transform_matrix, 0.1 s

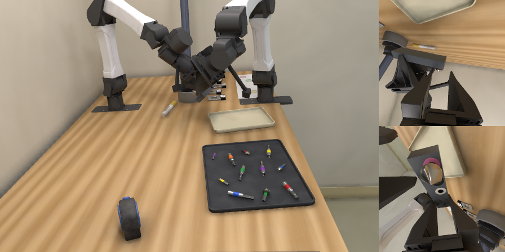R 209 84 111, -24 69 -68, -17 -72 -67, 29. L 301 73 137, -37 -72 -58, 90 -43 -4, 38. Camera 1298 145 466, -91 -11 -41, -8 99 -9
right matrix: 0.956 -0.168 -0.242 0.209 0.047 -0.723 0.689 0.084 -0.291 -0.670 -0.683 0.111; gripper: 0.029
left matrix: 0.220 0.901 -0.373 0.301 0.540 -0.431 -0.723 0.073 -0.812 -0.043 -0.582 0.137; gripper: 0.038

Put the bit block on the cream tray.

right matrix: 0.950 -0.196 -0.242 0.209 0.024 -0.728 0.685 0.083 -0.311 -0.657 -0.687 0.108; gripper: 0.025
left matrix: 0.286 0.922 -0.262 0.331 0.640 -0.387 -0.664 0.112 -0.713 0.022 -0.701 0.130; gripper: 0.037
